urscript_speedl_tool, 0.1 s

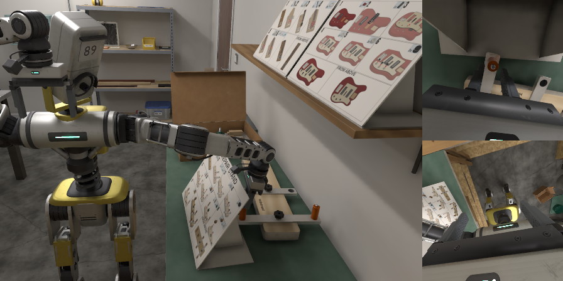R -405 271 719, 0 100 0, -99 0 -13, 110. L 151 658 892, -20 98 -1, -5 0 100, 34. Base. Camera 783, 2 42 91, 100 -4 0

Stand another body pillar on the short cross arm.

speedl(in_tool([0.000, 0.000, 0.000, 0.00, 0.00, 0.00]), a=5) # right
rq_move(0) # right
speedl(in_tool([-0.083, 0.010, -0.181, 0.00, 0.00, 0.00]), a=5) # left
rq_move(177) # left
set_base([0.000, 0.000, 0.00])
